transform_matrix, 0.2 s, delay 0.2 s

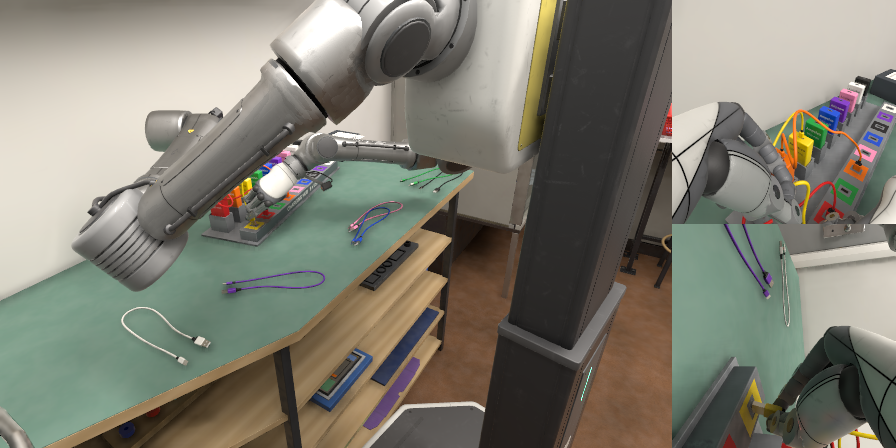R 589 115 886, 63 37 -68, -41 90 11, 0, tips 17 41 134, 18 57 136, 7 49 68, -11 46 60. L 613 140 993, -13 -56 -82, -97 23 0, 0, tips 19 -45 122, 20 -56 124, 7 -48 68, -11 -46 60. Base. Camera -247 642 1373, 63 -62 -48, -72 -69 -4
right matrix: -0.656 -0.414 0.632 0.589 -0.213 0.904 0.371 0.115 -0.725 0.109 -0.681 0.886; gripper: 0.000; thumb: 0.017 0.041 0.134; index: 0.018 0.057 0.136; middle: 0.007 0.049 0.068; ring: -0.011 0.046 0.060
left matrix: -0.188 -0.973 -0.134 0.613 -0.795 0.231 -0.561 0.140 0.577 0.001 -0.817 0.993; gripper: 0.000; thumb: 0.019 -0.045 0.122; index: 0.020 -0.056 0.124; middle: 0.007 -0.048 0.068; ring: -0.011 -0.046 0.060
base: 0.000 0.000 0.000

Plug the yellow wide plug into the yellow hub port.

right matrix: -0.560 -0.438 0.704 0.589 -0.182 0.893 0.411 0.114 -0.809 0.101 -0.580 0.885; thumb: 0.021 0.076 0.116; index: 0.026 0.020 0.113; middle: 0.007 0.048 0.068
left matrix: -0.188 -0.973 -0.134 0.612 -0.795 0.231 -0.561 0.139 0.576 0.001 -0.817 0.992; thumb: 0.023 -0.074 0.105; index: 0.026 -0.030 0.102
